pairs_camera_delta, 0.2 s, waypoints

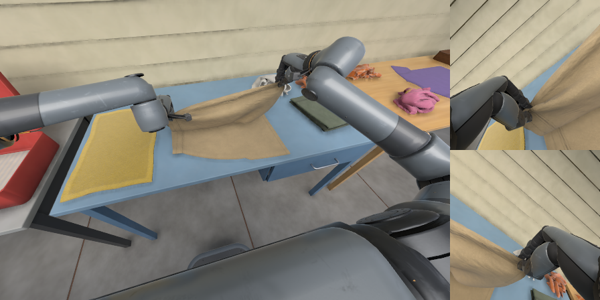R 203 -253 552, -11 25 96, -22 -95 22, 0, tips 18 37 123, 24 51 125, 6 48 123, -13 48 121. L -216 -138 597, -10 26 96, 23 95 -23, 1, tips 15 -35 123, 24 -53 125, 6 -52 125, -13 -48 121. Base. Head -14 52. Camera 1330, 0 -62 -78

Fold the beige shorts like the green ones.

R: position x=+8 y=+36 z=-3 rotation rx=+2.5 ry=-0.4 rz=+0.3 thumb thumb_x=+3 thumb_y=+27 thumb_z=-12 index index_x=-1 index_y=-18 index_z=-9 middle middle_x=+0 middle_y=-5 middle_z=-3 ring ring_x=+0 ring_y=+0 ring_z=+0 | L: position x=+3 y=+13 z=+0 rotation rx=+3.0 ry=-0.8 rz=+0.6 grip=-1 thumb thumb_x=+5 thumb_y=-29 thumb_z=-13 index index_x=-2 index_y=+18 index_z=-8 middle middle_x=+0 middle_y=+10 middle_z=-5 ring ring_x=+0 ring_y=+0 ring_z=+0 | base forward=+0 left=+0 turn_left=+0.0
